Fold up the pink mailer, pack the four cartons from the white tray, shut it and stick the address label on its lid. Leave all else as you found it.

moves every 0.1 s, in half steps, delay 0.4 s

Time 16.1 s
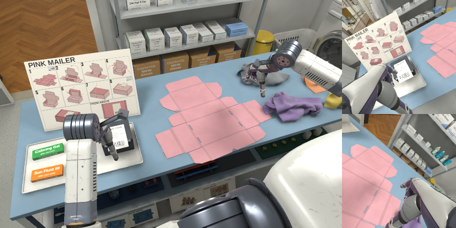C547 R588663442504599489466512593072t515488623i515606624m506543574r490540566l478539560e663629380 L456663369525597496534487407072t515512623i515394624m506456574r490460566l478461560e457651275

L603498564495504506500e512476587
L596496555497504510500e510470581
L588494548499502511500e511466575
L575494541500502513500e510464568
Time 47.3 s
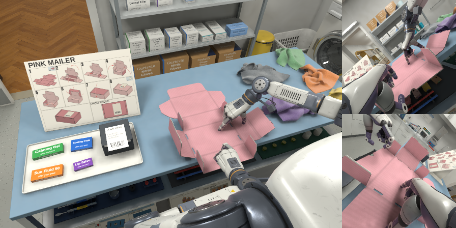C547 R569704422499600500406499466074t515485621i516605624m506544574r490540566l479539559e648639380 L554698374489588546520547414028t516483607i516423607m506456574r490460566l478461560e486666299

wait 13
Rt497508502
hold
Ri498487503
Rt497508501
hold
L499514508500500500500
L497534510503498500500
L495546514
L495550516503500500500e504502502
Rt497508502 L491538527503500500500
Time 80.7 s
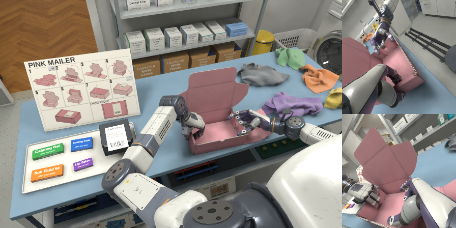C547 R568689411409532474473501596051t515501625i515592625m506543574r490540566l478539559e671657341 L524698402489599502405490471016t515472624i523442624m506441623r490458554l478460555e473644324

L486512498502498463500t502477492m500503499
Ri495503498 L483504498503498462500t503475492l501499499
L484498499503498465500t503473491i500504499m500502499
Rr500499501 L486492501502496470500t504469489i499507498m500506498r500502501
Rt494501500 L491492502500496477500i499510497m499508497
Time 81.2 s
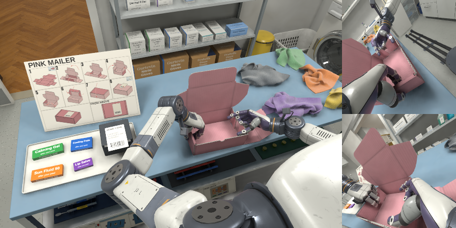C547 R568689411409531474473502596052t515501625i515593626m506543574r490541566l478539559e671657341 L524697402495600502404496471015t515473624i522443623m506442622r490457555l478460555e472645323

L497496502499498486500t503472489i498513495m499511495
Rm500501500 Lt504472489i498514495m499511495l500500499
Ri494505498 Lt504470488m500511495r501501499
Rr499500500 Lt504468487i498512495m500510495
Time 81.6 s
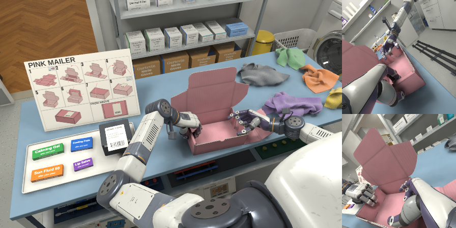C547 R568689412409532474473502596051t515501624i515591626m506543574r490540566l478539559e671657341 L523695401515599507405517472011t514469624i523443624m506442623r489456559l478459554e470648317

Rm501501501 L499502506t504467485i498512495m500510495r500501499
Rt495502500i494506498r500501500 L499506506t505465484i498514494m499511494
L499516506m499512494r500501499
Rm500500501 L499524506498498501500t505464483i500515493l500499499
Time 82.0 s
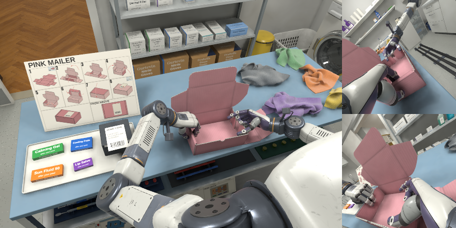C547 R568689412409532474473501596052t515500624i515591626m506543574r490540567l478539559e671657341 L522694401520598508406522472005t514467624i522448623m506447622r490456559l478459553e470649316

L499532506496498508500t505463482r500501499
Rt495502499r500500499 L501540504493500513500t505461481m496513493r500501499
L502546503489500519500t504459479i493512494m496511494
L505552504486500524500
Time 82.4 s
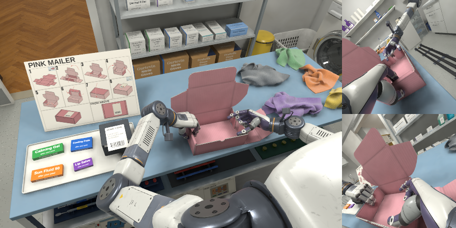C547 R568689411409532474473501596052t515501625i515592625m507544574r490540566l478539559e671657341 L522694401521598507407522472004t514467624i519448624m507447622r490456558l478459553e470649316

Rt495499499i495504498 L508556504483500531500t505458478m499513493r500501500
Ri495503498m499499499 L508558504485500529500t505458477i493514493m502513492r500500501l501500499
Rt494498500 L505558504487500523500
Rt494497500 L502556503490500513500
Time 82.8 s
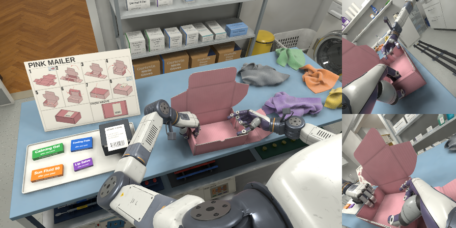C547 R568689411409532474473501596050t516503624i515593625m507544575r490540566l478539559e671657341 L522695401513599507405514471003t516467624i527449623m506447622r490457556l478458552e470648318

Ri495504499r500500501
hold
hold
Rt495499499
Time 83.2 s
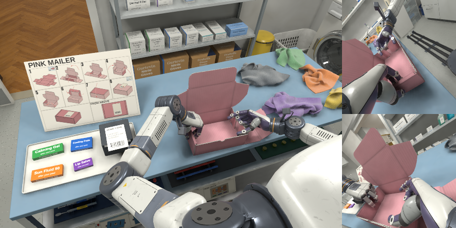C547 R568689411409532474473501596050t516503624i515592625m506544575r490540566l478539559e670657341 L523696402494600501405494469003t516467624i526449623m506449621r490457555l478458551e472644323

Rm499499499 L500552500493502501500t504459479i495512494m499510496r500500501
L501556502494502502500t503466484i496508496m499507498
L503558500492502503500t502470488i496505498m498504499
L500560500t502473490i496503499m498502500
L500562500t501475492i498503499
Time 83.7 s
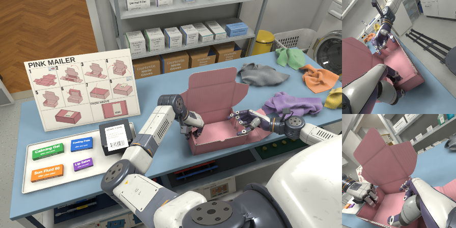C547 R568689411409532474473502596052t515501624i515593625m506544574r490540566l478539559e671657341 L523696402491600500405492469003t516467624i525450623m507449620r490457555l478458551e472644324

L499560498t501477492i499502499m500500501
Rm500499499 L499558498t501477493
Ri496503498 L498558497t501478493i500501500m500499501
L498556497492498496500
